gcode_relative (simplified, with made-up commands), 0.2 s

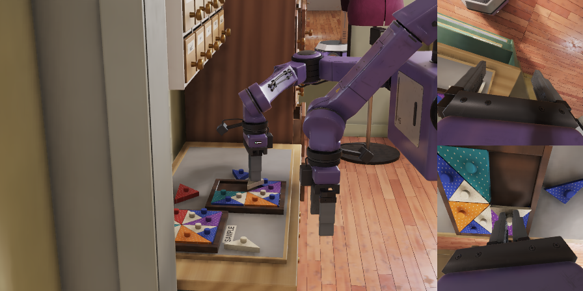R 496 -117 64, 0 0 -100, 11 -99 0, 15. L 390 310 124, 0 0 -100, 0 100 0, 94. Base. Camera 612 1492 666, -1 -95 -31, -100 2 -2

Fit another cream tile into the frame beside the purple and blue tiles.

T1 G91 G1 X-0.1 Y0.1 Z-2.3 A0.4 B-0.5 C0.0 S12.5
